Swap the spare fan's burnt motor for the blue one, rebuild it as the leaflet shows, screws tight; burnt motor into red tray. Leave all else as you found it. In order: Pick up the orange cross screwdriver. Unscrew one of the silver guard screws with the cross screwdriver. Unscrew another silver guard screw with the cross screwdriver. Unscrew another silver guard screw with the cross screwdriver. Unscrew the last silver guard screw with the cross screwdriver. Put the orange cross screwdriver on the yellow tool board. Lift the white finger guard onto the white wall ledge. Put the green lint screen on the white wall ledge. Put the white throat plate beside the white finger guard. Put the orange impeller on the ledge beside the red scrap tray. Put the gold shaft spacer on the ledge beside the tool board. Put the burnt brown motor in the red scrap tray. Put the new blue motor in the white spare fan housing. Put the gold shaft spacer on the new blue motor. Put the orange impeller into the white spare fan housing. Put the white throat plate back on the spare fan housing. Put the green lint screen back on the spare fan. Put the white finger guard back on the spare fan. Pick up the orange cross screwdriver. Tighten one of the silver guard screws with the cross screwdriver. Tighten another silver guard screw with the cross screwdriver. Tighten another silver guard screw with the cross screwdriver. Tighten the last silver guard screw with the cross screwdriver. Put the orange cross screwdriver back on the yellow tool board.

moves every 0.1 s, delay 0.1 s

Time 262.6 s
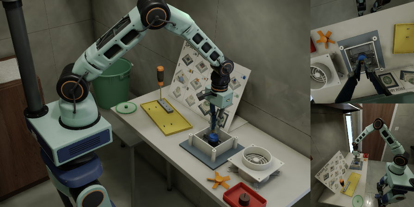C533 R559713539500600501438499578013e497585514

R499506500
R499512500
R500513500
R501509500
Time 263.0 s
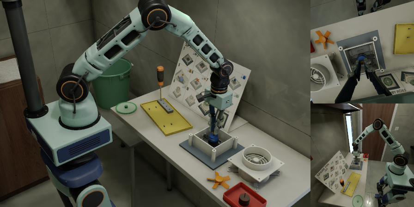C533 R558716539499600501438499578013e498586514

R500505500
hold
hold
hold
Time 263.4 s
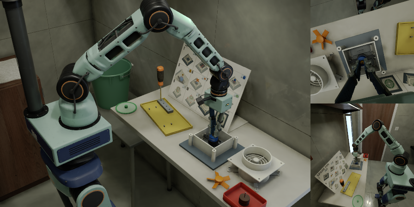C533 R558718539500600501438499578013e499588514

R500500500500499500531
hold
R500500499500500500500
hold
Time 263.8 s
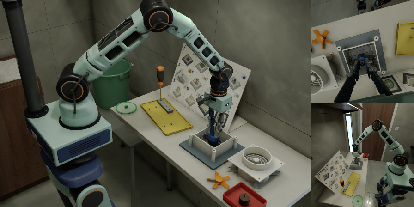C533 R558718539500600501437499578027e499588514

hold
hold
hold
hold
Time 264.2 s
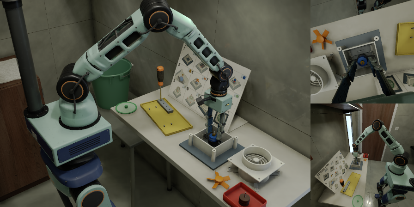C533 R558718539500600501438499578044e499588514

R500498500
R500488499
R500478495
R500481483
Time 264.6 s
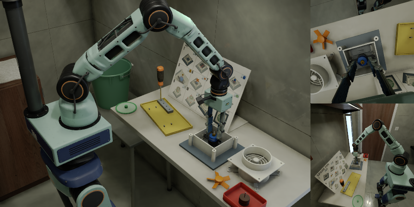C533 R559716538500600501438499578044e498586514

R500491470e495494481
R500502459e498498476
R500508453e500501475
R499510450e500503475
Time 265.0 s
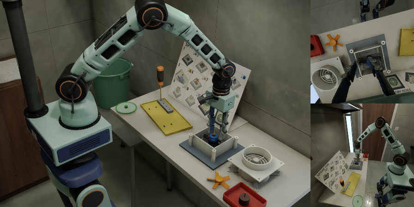C533 R559712526500600501438499578044e495583506

R500510449e500504474
R499511448
R499513451
R500518459
